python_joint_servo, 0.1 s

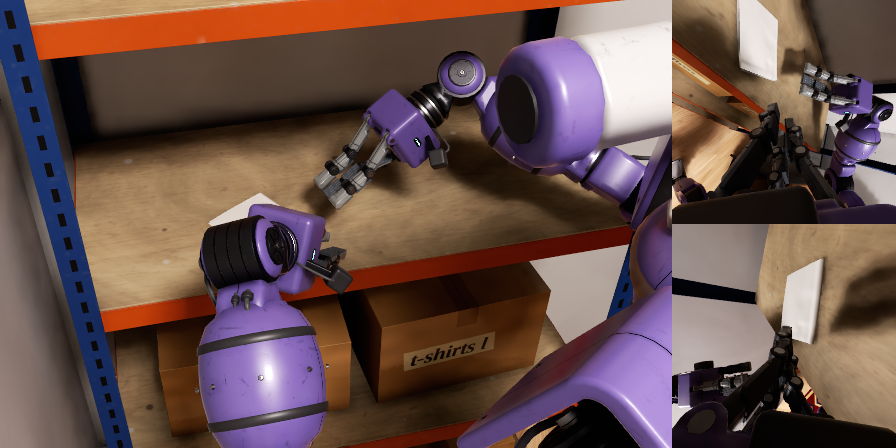R joints 23 49 14 97 94 -75 37, 565 -300 1034, 45 72 -53, -28 -46 -84, 0. L joints 47 13 -20 109 57 -81 63, 505 -158 1057, 14 -81 -57, 9 -57 82, 4. Torso joints 512. Camera 68 535 1741, 40 -67 -62, -86 -51 1
right.servo_j([0.400, 0.857, 0.238, 1.688, 1.649, -1.308, 0.640])
right.gripper.move(0.000)
left.servo_j([0.822, 0.225, -0.349, 1.907, 1.002, -1.417, 1.101])
left.gripper.move(0.004)
torso.move(0.512)

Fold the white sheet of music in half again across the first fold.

right.servo_j([0.385, 0.880, 0.260, 1.781, 1.659, -1.312, 0.736])
right.gripper.move(0.040)
left.servo_j([0.771, 0.233, -0.348, 2.056, 0.951, -1.464, 1.216])
left.gripper.move(0.038)
